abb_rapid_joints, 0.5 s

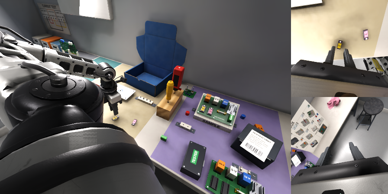R joints 127 86 -83 122 -95 106 53, 367 -408 1246, 55 -22 -81, -37 -93 1, 60. L joints 76 117 -108 111 -95 60 3, 176 540 881, 0 0 -100, 15 -99 0, 28. Torso joints 462. Base. Head 60 40. Camera 82 74 1344, 38 66 -64, 87 -50 0
T_ROB_R: MoveAbsJ [127.4,85.7,-82.7,122.4,-94.9,106.4,52.6], vmax, fine, tool0;
T_ROB_R: g_MoveTo 59.6;
T_ROB_L: MoveAbsJ [76.5,117.4,-108.2,111.2,-95.3,59.6,2.7], vmax, fine, tool0;
T_ROB_L: g_MoveTo 27.6;
Set_torso [461.6];
Set_base [0.0,0.0,0.0];
Set_head [60.0,40.1];

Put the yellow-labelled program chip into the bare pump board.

T_ROB_R: MoveAbsJ [127.2,86.0,-82.8,122.8,-95.0,106.1,52.7], vmax, fine, tool0;
T_ROB_L: MoveAbsJ [78.5,112.1,-118.5,106.4,-97.8,51.3,4.5], vmax, fine, tool0;
Set_torso [464.0];
Set_base [0.0,0.1,0.0];
Set_head [59.9,40.1];
